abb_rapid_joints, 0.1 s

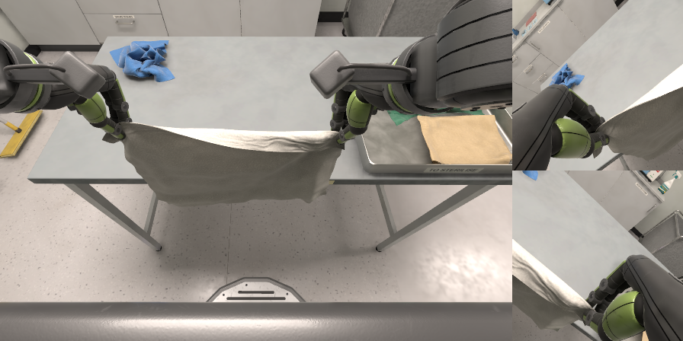R joints 119 51 -92 143 80 -85 88, 345 -130 1037, 1 1 -100, 99 11 1, 0, tips 18 32 123, 23 46 124, 5 42 123, -10 43 56, -22 42 51. L joints 123 71 -98 144 81 -81 69, 347 212 1034, 0 0 -100, -99 11 0, 0, tips 16 -42 125, 23 -51 126, 6 -47 125, -10 -43 56, -22 -42 51. Torso joints 373. Base. Head 0 58. Camera 90 1 1327, 53 0 -85, 0 -100 0
T_ROB_R: MoveAbsJ [119.0,50.6,-92.4,143.1,79.6,-84.8,88.2], vmax, fine, tool0;
T_ROB_R: g_MoveTo 0.0;
T_ROB_R: Set_thumb [17.9,32.3,123.2];
T_ROB_R: Set_index [22.9,45.6,124.1];
T_ROB_R: Set_middle [5.4,42.4,122.6];
T_ROB_R: Set_ring [-10.1,43.1,55.8];
T_ROB_R: Set_little [-21.9,41.8,50.7];
T_ROB_L: MoveAbsJ [123.3,70.8,-98.1,144.0,81.0,-80.6,68.8], vmax, fine, tool0;
T_ROB_L: g_MoveTo 0.0;
T_ROB_L: Set_thumb [15.6,-42.2,125.0];
T_ROB_L: Set_index [22.9,-51.0,125.7];
T_ROB_L: Set_middle [5.8,-47.1,124.9];
T_ROB_L: Set_ring [-10.0,-42.8,56.0];
T_ROB_L: Set_little [-21.8,-41.5,51.1];
Set_torso [372.7];
Set_base [0.0,0.0,0.0];
Set_head [0.0,58.0];

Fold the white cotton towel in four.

T_ROB_R: Set_thumb [17.9,56.7,113.3];
T_ROB_R: Set_index [19.0,34.0,118.8];
T_ROB_R: Set_middle [4.4,33.8,117.8];
T_ROB_R: Set_ring [-10.1,42.7,55.8];
T_ROB_R: Set_little [-21.3,41.1,51.1];
T_ROB_L: Set_thumb [18.6,-72.7,110.5];
T_ROB_L: Set_index [19.6,-36.5,119.3];
T_ROB_L: Set_middle [4.7,-33.3,116.6];
T_ROB_L: Set_ring [-9.9,-42.4,55.9];
T_ROB_L: Set_little [-21.4,-41.5,51.0];
Set_base [0.1,0.0,0.0];
